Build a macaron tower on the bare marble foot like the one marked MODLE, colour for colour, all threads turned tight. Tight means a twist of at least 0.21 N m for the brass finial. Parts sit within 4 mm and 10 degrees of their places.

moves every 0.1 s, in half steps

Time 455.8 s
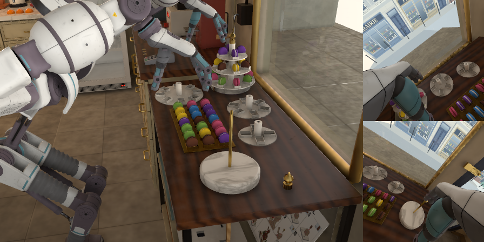C528 R497597487501600499600499502119t521486652i530630654m506630655e380578425 L524600610500600500400500498119t522514652i530370654m506370654e462581714

hold
R500496500 L500496500e505506498
R498484499e495482502 L498484499e516520491
R498470499e492464503 L498470499e525522486
R497456501e490448505 L497456501e523514483
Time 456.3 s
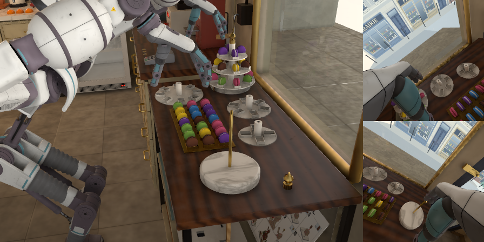C528 R497593487501600500600499502119t521486652i530630654m506630655e379574425 L524596610500600500400500498119t521514652i530370654m506370654e465584712

R497444501e491438507 L497444501501500498500e520502480
R498446499e491442507 L498446499e519496479
R500452500501500498500e492448505 L501454498e513490482
R502458501e492452503 L503458499e509484486
R502460501e495452502 L501462498e507482488
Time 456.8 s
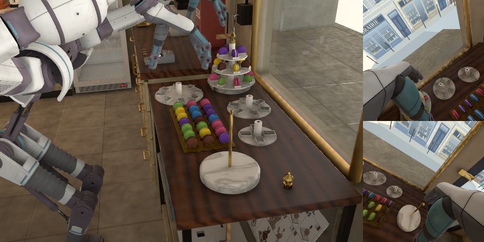C528 R497581487501600500600499502119t521486652i530630654m506630655e377560427 L523584610501600500400501498119t521514652i530370654m506370654e469582708

R500458500e494448504 L500456500e507480488
R498456499e494448504 L500454500e505478487
R498452499e494446504 L500452500e506478485
R500454500e496446505 L500454500e506478485
R503456499e496446505 L500458500e506480485
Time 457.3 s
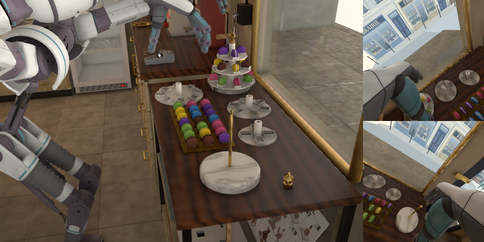C528 R497568487501600500600499502119t521486652i530630654m506630655e376546428 L523571610501600500400501498119t521514652i530370654m506370654e470577704

R503458499e496448505 L502458501e506482485
R502460501e496448505 L502462501e507488481
R500468500e497452503 L501468498e507494481
R502484501499500502500e498466499 L503484499e509506482
R503496499e503484499 L503498499501500503500e508516486
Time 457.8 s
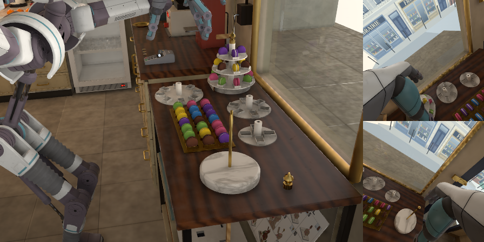C528 R497561487501600499600499502119t521486652i530630654m506630655e375534429 L524564610501600500400501497119t521514652i530370654m506370654e472574700

Le505514491
hold
hold
R497498501
hold
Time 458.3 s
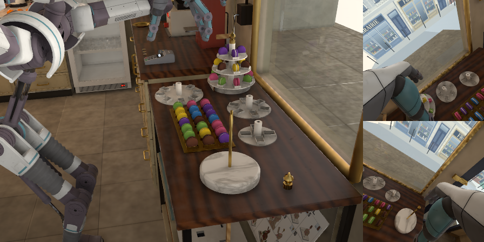C528 R497561487500600499600500502119t521486652i530630654m506630655e375534428 L524565610500600500400500498119t521514652i530370654m506370654e473576699

B500498500
L502500501 B502493500
B503487500
B505482500
B506477500
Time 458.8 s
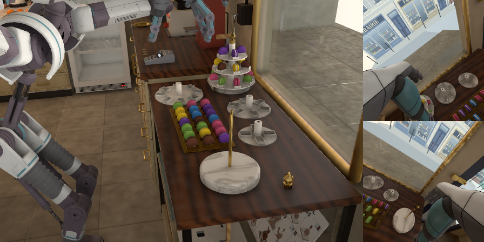C528 R498561483501600499600499502119t521486652i530630654m506630655e376534424 L525565606500600500400500498119t521514652i530370654m506370654e474576695

B507472499
B508468499
B508465500
B509462500
B509461500
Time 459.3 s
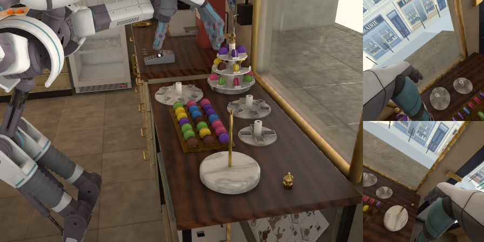C528 R503561465501600499600499502119t521486652i530630654m506630655e380534408 L530564587500600500400500498119t522514652i530370654m506370654e478576678

B510461499
B510462500
B509463500
B508466500
B508469499
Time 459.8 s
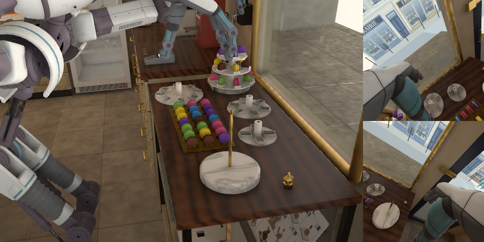C528 R508561445500600500600500502119t521486652i530630654m506630655e385534389 L535565568499600500400499498119t522514652i530370654m506370654e483576659

B507473499
B506477500
B504482500
B503488500
B501494500
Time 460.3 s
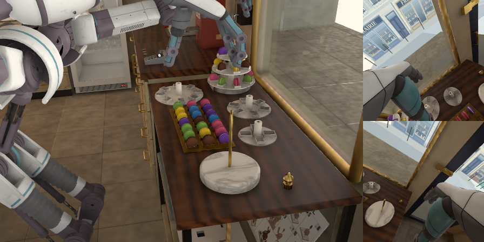C528 R511561435500600500600500501119t521486652i530630654m506630655e388534378 L538565558499600500400499498119t522514652i530370654m506370654e487576648

hold
hold
hold
hold
hold
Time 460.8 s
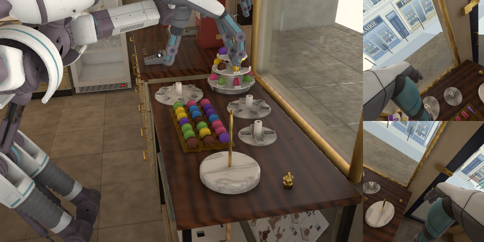C528 R510561436501600499600499502119t521486652i530630654m506630655e388534378 L537564559500600500400500498119t521514652i530370654m506370654e486576648

hold
hold
hold
hold
Le495486509
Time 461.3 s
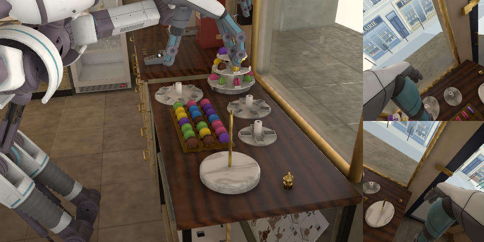C528 R510561436501600499600499502119t521486652i530630654m506630655e388534378 L537564559500600500400500498119t521514652i530370654m506370654e487576648

Le483460523
Le474444535
Le472440534
Re502504501 Le472446530
Le471440525
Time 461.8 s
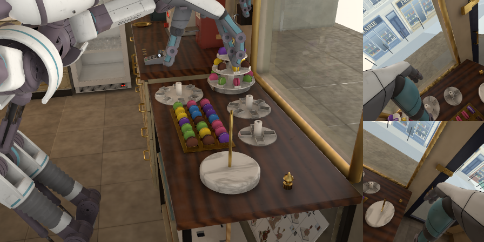C528 R510561436501600499600499502119t521486652i530630654m506630655e388534378 L537564559500600501400500498119t522514652i530370654m506370654e481564654

Le469440527
Le468440522
Le467438520
Le470448517
Le479464509
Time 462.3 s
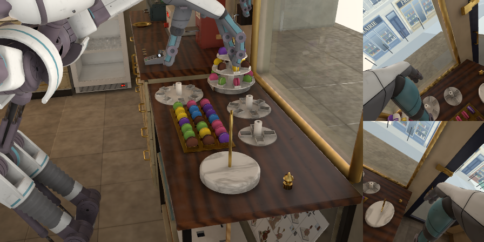C528 R510561436501600500600499502119t521486652i530630654m506630655e388533378 L537564558500600500400500498119t522514652i530370654m506370654e473549659

hold
hold
hold
L500502500
Li498500500m500512500
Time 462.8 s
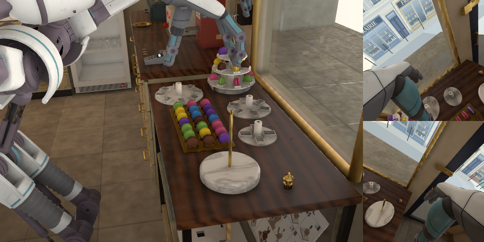C528 R510561436501600499600499502119t521486652i530630654m506630655e388534378 L537565558500600500400500498119t522514652i530370654m506370654e472547660

Li495500500m500541491
Li493500499m501565465
Li494500499m502556445
Lm499528456
Lm501509476
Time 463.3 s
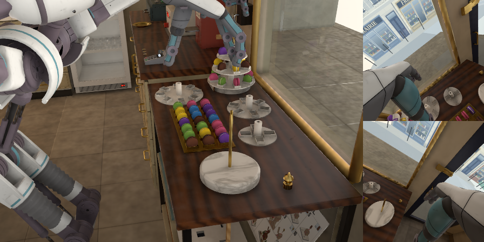C528 R510561436501600499600499502119t521486652i530630654m506630655e388534378 L537565558500600500400500498086t522514652i522371653m507443600e472547660

Lm501503492
Lm501502495
hold
hold
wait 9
R485496477 L489510524496502500500t500497501i500510502
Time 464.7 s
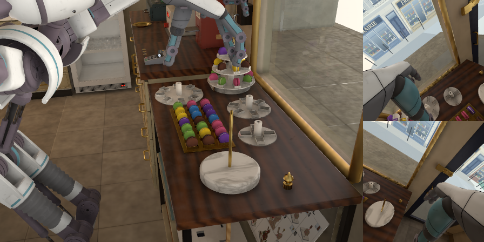C528 R510561436501600499600499502119t521486652i530630654m506630655e388534378 L537565558500600500400500498085t522514652i522371653m508446593e472547660

R471492453 L477524549489502500500t500493501i500514502
R457498432 L468542567487502499500t500491501i500515501
R451508426 L465550570487504499500t500490500i500512500e443554583
R452516424 L468556567489504500500t500490500i500510500e438550579
R461514434 L474550557491502501500t500490500i500510500
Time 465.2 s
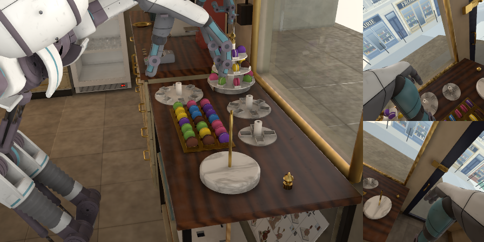C528 R500562420502600500600498501119t521486652i530630654m506630655e384559369 L530575573501600491400501501061t522500653i522392654m508446593e460559678

R467510445499498504500 L480546548493502502500t500489500i500510500
R472508451e557626492 L480544548492502503500t500489500i500511500
R470508450e564624501 L476550557490502503500t500489500i500510500
R468510449e551602507 L468564573489502502500t500489500i500505500
R471508457e529566507 L458578589487504501500t500489500i500504500e384558580
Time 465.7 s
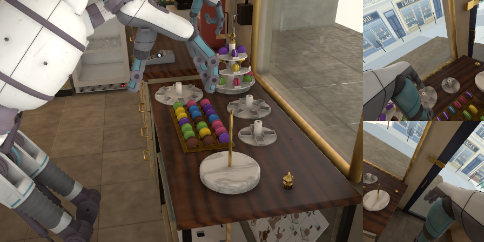C528 R493564407501600501600499502119t521486652i530630654m506630655e399593368 L524588586499599483400500502037t522484653i522407654m509446593e444570693

R481504478e509526504 L452584597485504501500t500499500i500503500e363556579
L452582599485504501500t500491499i501514498m500500497e352546570
L452586597484504503500t499500500i500501500m500499500
R501500498 L455586596484506503500t500497500m500500501
L457586595482506502500i499494501
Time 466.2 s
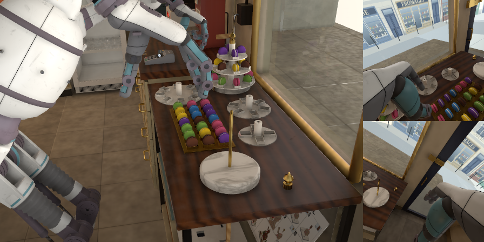C528 R491565404500600500600500502119t521486652i530630654m506630655e400597368 L511609610498596471400500507028t521477653i522411654m509445593e407582709

L458586593482504502500
L459590591482504502500t500499500i500499500
L460594588482504502500
L464600585480506503500
L466604577478506502500e426500498
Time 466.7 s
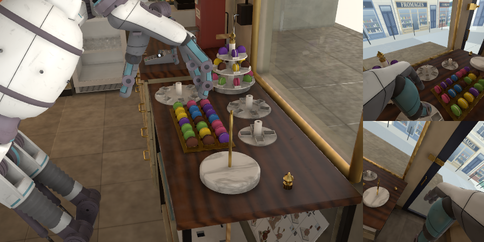C528 R490564404500600500600500502119t521486652i530630654m506630655e400597368 L500632632495590456401500511028t522475653i522409655m509446593e375582712

L473602565478506502500e452506497
L479588550481504504500
L487568536486504503500
L492544521491502501500
L497520507
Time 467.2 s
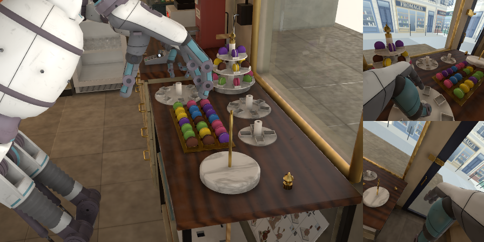C528 R491565404500600500600500502119t521486652i530630654m506630655e400596368 L495651643491582443401500515028t522475653i522409655m509446593e368583711

hold
hold
hold
L496518500
L492536503
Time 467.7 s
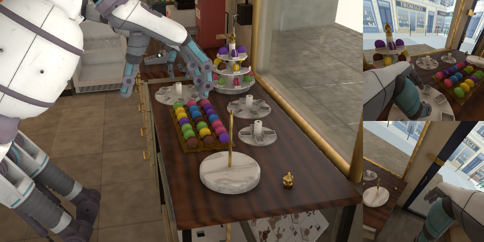C528 R491565403500600500600500502119t521486652i530630654m506630655e400596368 L495653643492582443401500515028t522475653i522409655m509446593e368583711

L492546503
L495542502
L497540501
L500534500
L500522500
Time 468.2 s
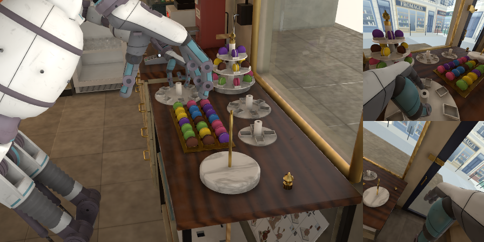C528 R491565403500600500600500502119t521486652i530630654m506630655e400596368 L493664644491582443401500515028t522475653i522409655m509446593e370584711

hold
hold
hold
Lt500497500i500503500
Lt500495500i500504500
Li500504500
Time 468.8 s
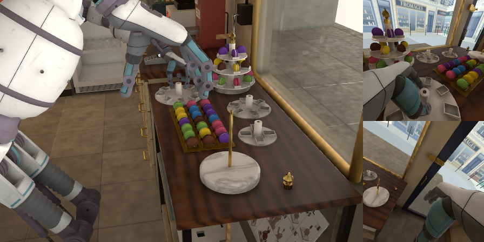C528 R491565403500600500600500502119t521486652i530630654m506630655e400596368 L493665644491582443401500515023t522472653i522412655m509446593e370584711

Lt500496500i501504500
Lt500497500i501504500
Lt499497500i500504500
Lt500496500i500504500
Lt500496500i500504500
